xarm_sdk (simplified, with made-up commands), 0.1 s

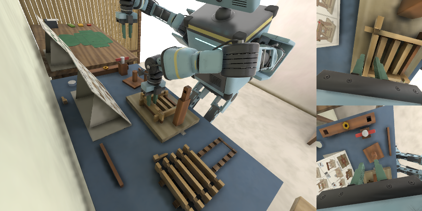R 420 -396 297, 1 0 -100, -100 1 -1, 28. L 494 3 95, 0 1 -100, -100 -1 0, 26. Base. Camera 849 453 567, -51 -57 -65, -80 59 11
right.set_servo_cartesian([420.2, -395.9, 297.5, -179.6, 0.1, -90.5])
right.set_gripper_position(215)
left.set_servo_cartesian([493.9, 3.4, 95.3, -179.7, 0.4, -89.7])
left.set_gripper_position(204)
base.move(0.0, 0.0, 0.0)

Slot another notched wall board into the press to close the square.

right.set_servo_cartesian([419.8, -395.8, 297.7, -179.6, 0.1, -90.5])
left.set_servo_cartesian([494.0, 16.6, 139.8, -179.8, 0.3, -89.7])
